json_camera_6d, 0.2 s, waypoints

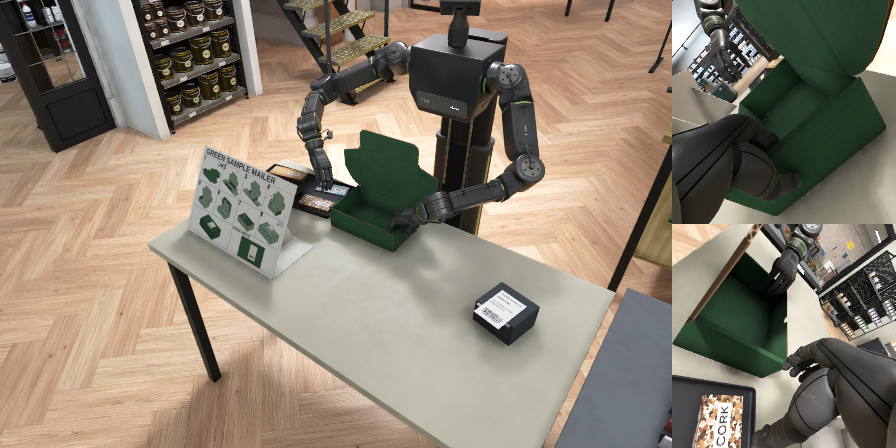R -43 -145 1640, -5 85 53, 46 49 -74, 70, tips 12 -2 104, 17 80 105, 3 81 105, -11 81 103, -23 80 90. L 213 25 1522, -6 72 69, 78 47 -42, 6, tips 13 -30 104, 18 -48 105, 3 -49 105, -11 -51 102, -23 -51 91. Base. Camera 1023, -5 -78 -62
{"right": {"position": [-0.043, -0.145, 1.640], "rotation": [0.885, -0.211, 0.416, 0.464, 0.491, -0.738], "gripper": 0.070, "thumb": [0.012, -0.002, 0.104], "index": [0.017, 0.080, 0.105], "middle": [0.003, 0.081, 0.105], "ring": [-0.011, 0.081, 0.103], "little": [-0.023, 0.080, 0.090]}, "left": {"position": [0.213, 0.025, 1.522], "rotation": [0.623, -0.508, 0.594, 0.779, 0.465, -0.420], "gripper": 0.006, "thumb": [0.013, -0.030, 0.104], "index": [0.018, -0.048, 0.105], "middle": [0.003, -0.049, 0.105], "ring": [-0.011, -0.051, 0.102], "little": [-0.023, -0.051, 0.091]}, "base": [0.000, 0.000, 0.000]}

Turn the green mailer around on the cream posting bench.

{"right": {"position": [-0.093, -0.175, 1.670], "rotation": [0.997, 0.009, 0.081, 0.064, 0.529, -0.846], "gripper": 0.070, "thumb": [0.012, -0.002, 0.104], "index": [0.017, 0.081, 0.105], "middle": [0.003, 0.081, 0.105], "ring": [-0.011, 0.081, 0.102], "little": [-0.023, 0.082, 0.089]}, "left": {"position": [0.213, 0.026, 1.521], "rotation": [0.622, -0.505, 0.598, 0.780, 0.465, -0.419], "gripper": 0.000, "thumb": [0.017, -0.058, 0.090], "index": [0.017, -0.032, 0.098], "middle": [0.004, -0.041, 0.101], "ring": [-0.010, -0.048, 0.101], "little": [-0.023, -0.050, 0.091]}, "base": [0.000, 0.000, 0.000]}
